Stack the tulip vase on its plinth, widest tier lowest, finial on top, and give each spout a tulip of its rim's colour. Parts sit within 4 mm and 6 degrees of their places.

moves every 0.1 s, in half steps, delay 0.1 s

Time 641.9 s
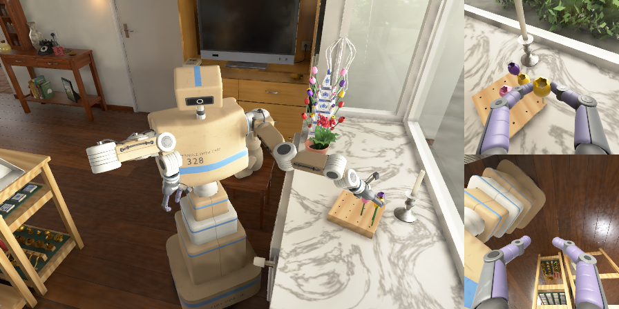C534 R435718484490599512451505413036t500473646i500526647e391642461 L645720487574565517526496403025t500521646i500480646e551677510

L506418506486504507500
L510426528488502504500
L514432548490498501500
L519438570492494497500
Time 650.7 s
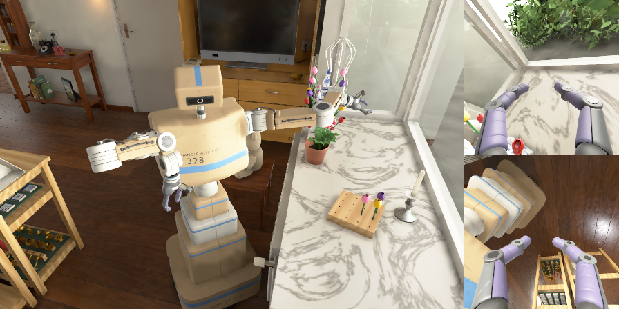C534 R435718484490599512451505413036t500473646i500526647e391642461 L685693639588539527512535407043t500530646i500471647e599664570

L542508403493538493500
L533510399495540497500
L521514399497540501500
L512518398497542501500
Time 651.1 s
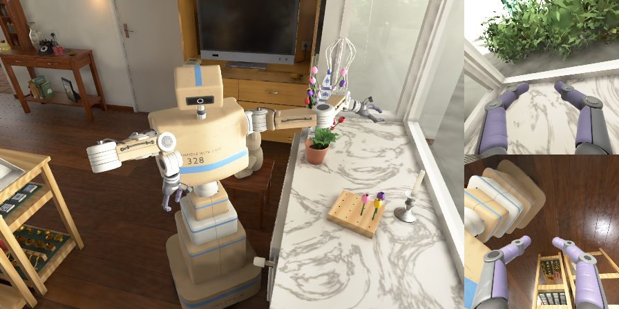C534 R435718484490599512451505413036t500473646i500526647e391642461 L694695618593537500488531406043t500530646i500471647e599665569

L505522398498540503500e503514499
L498526401499540504500e501512503
L490530402500540507500
L483532410500540507500
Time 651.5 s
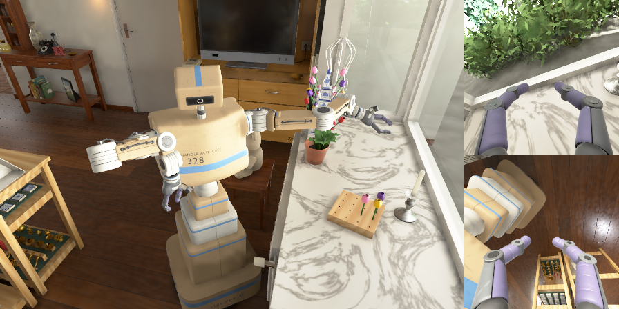C534 R435718484490599512451505413036t500473646i500526647e391642461 L695701595588539474461530413043t500530646i500471647e599668568

L479538412502540508500
L476540417501540510500
L470542418500540512500
L466544420500540512500
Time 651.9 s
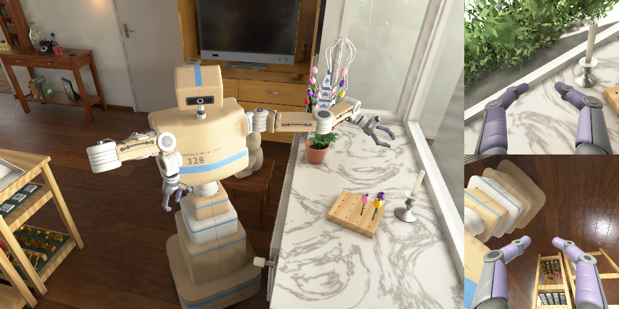C534 R435718484490599512451505413036t500473646i500526647e391642461 L691710576575544451436527428043t500530646i500471647e600673569

L461544421500538512500
L460542423500538512500
L456540421501538513500
L453538419501538513500
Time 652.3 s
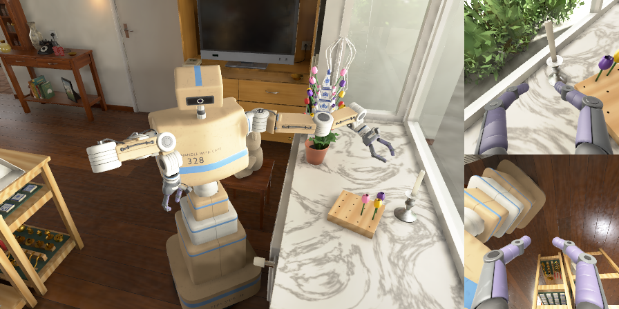C534 R435718484490599512451505413036t500473646i500526647e391642461 L683720558554550433417521448043t500530646i500471647e600678572

L449530414502536516500
L445522409503534517500
L443510405502530518500e499486494
L446502407503526517500e500482488
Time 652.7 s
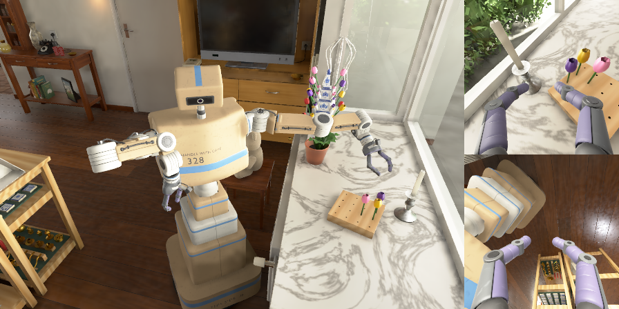C534 R435718484490599512451505413036t500473646i500526647e391642461 L672727539530556423405512471043t500530646i500471647e600679573

L454496417503522514500e499486483
L462496434502516511500
L471500452502510508500
L481504466501506506500
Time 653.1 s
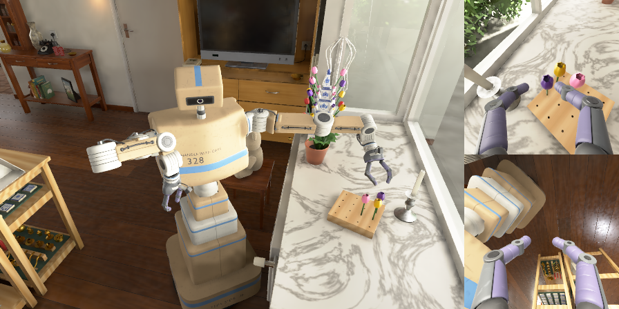C534 R435718484489599512451505413036t500473646i500526647e391642461 L663728523513560421401502485043t500530646i500471647e600676569

L489502483
L494500494
hold
hold
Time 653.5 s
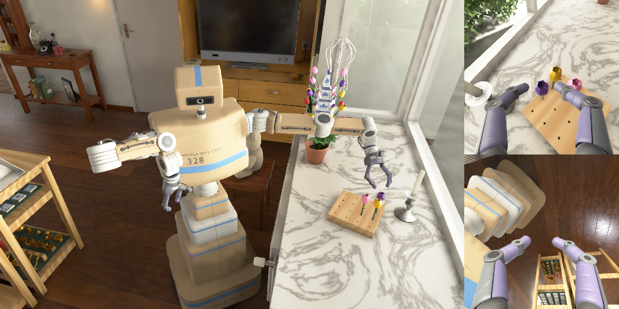C534 R435718484489599512451505413036t500473646i500526647e391642461 L662729519511561421401501487043t500530646i500471647e600676567

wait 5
L493494503
hold
hold
hold
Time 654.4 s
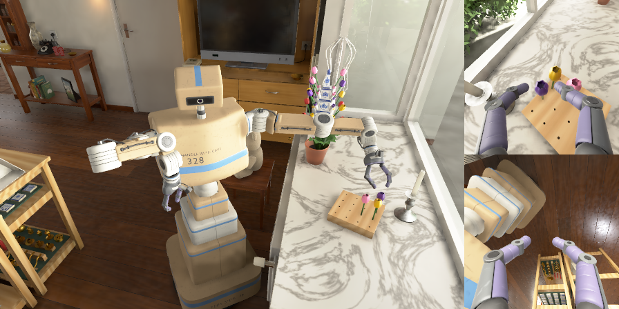C534 R435718484489599512451505413036t500473646i500526647e391642461 L661729519511560421401501487043t500530646i500471647e599676567

L499514494502500501500
L502532487
L501540484
L499538487
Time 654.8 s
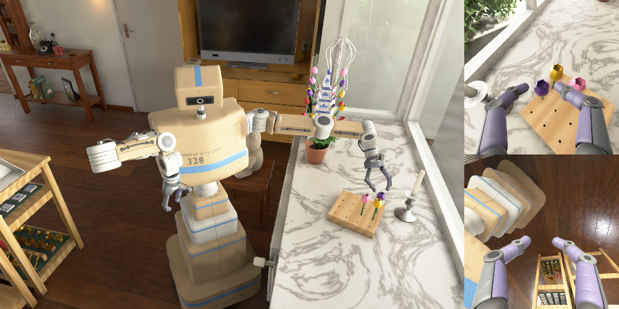C534 R435718484490599512451505413036t500473646i500526647e391642461 L662733517510561422401500487043t500530646i500471647e599678567

L498534492
L497526493
L496514495
hold
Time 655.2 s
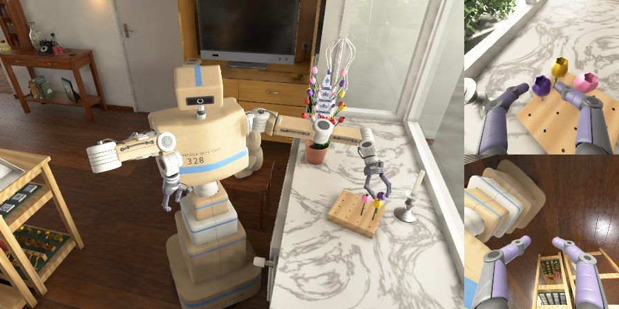C534 R435718484490599512451505413036t500473646i500526647e391642461 L662741515510561422401500487043t500530646i500471647e599683565

hold
L496496502
hold
Lt500495500i500505500
hold
Lt500495500i500505500
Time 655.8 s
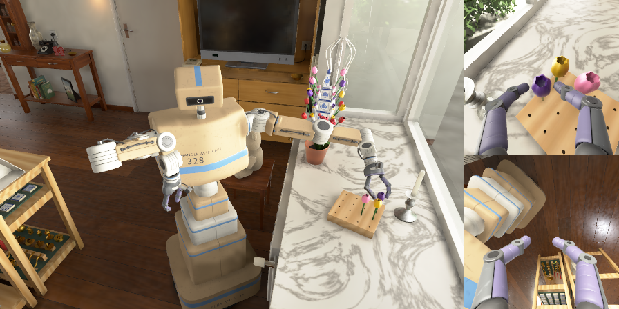C534 R435718484489599512451505413036t500473646i500526647e391642461 L662741515511561422401500487038t500528646i500473647e598684565

Lt500495500i500505500
Lt500495500i500505500
Lt500495500i500505500
Lt500499500i500501500
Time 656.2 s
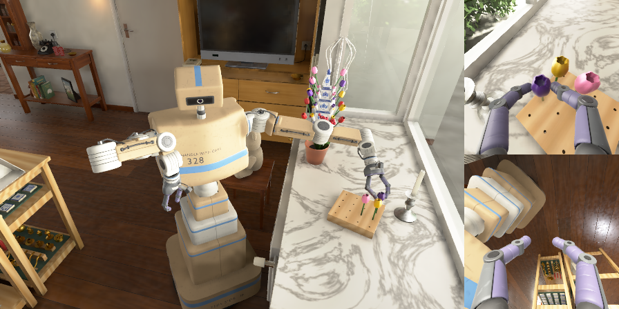C534 R435718484489599512451505413036t500473646i500526647e391642461 L662741515511561422401500487028t500522646i500477647e598684565

Lt500496498i500508497
Lt500492497i500514495
Lt500489496i500517494
Li500515495
Lt500489496i500515495
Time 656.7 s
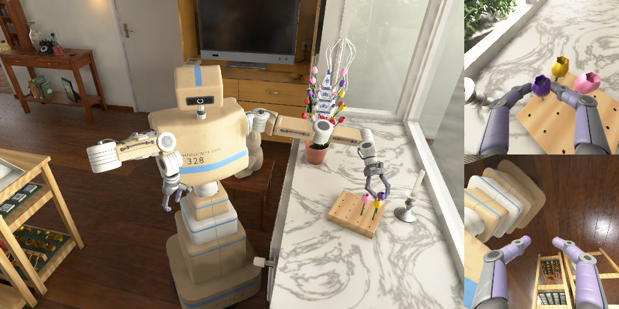C534 R435718484489599512451505413036t500473646i500526647e391642461 L662741515511561422401500487026t500521646i500479646e598684565

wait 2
L496472502
L496450502
L494442501
L495450504
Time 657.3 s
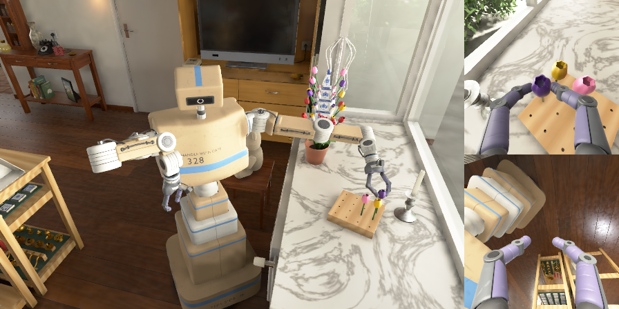C534 R435718484489599512451505413036t500473646i500526647e391642461 L663736515511561422401500487025t500521645i500479646e599681565

L500458514499494497500
L503466524497488493500
L505472532497482493500
L510480540497478493500e488524461
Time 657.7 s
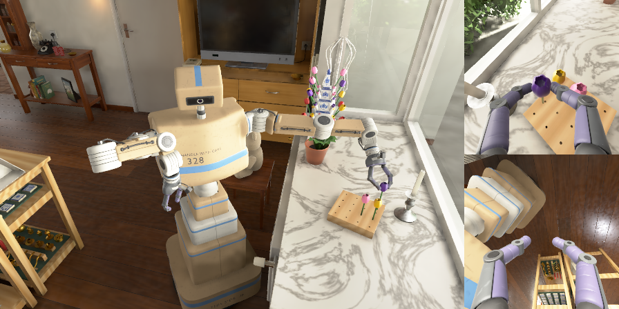C534 R435718484489599512451505413036t500473646i500526647e391642461 L663728518516560422402503482025t500521645i500479646e599677563

L511480545497476491500e479570448
L513474547497474486500e472598455
L513470549498472484500e471590471
L512470558499468483500e474566481
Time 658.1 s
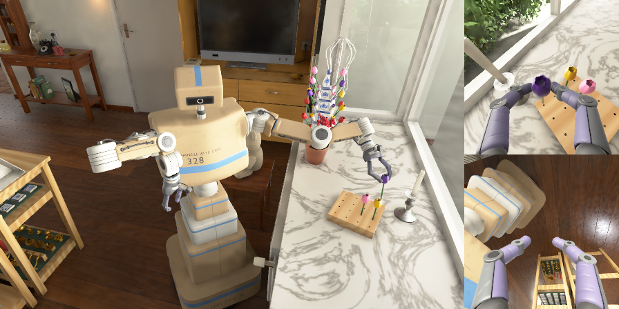C534 R435718484489599512451505413036t500473646i500526647e391642461 L667724527534557425407509465025t500521645i500479646e595688555

L514472562499466483500e477544480
L517474561499464483500e478526471
L519474563502464482500e479510462
L520474561504464483500e479494455
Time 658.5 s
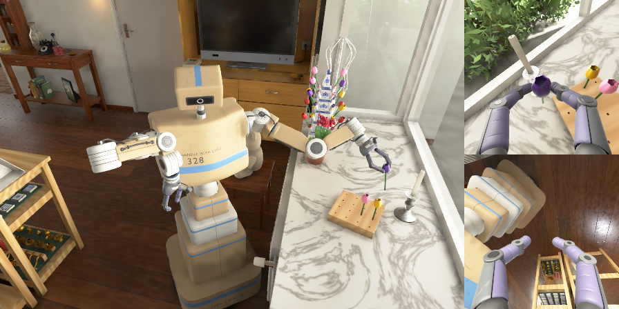C534 R435718484489599512451505413036t500473646i500526647e391642461 L672718539558551436420520443025t500521645i500479646e590699551

L521474562505464484500e481478452
L520474561508464484500
L521472562510464485500
L521470562510462485500
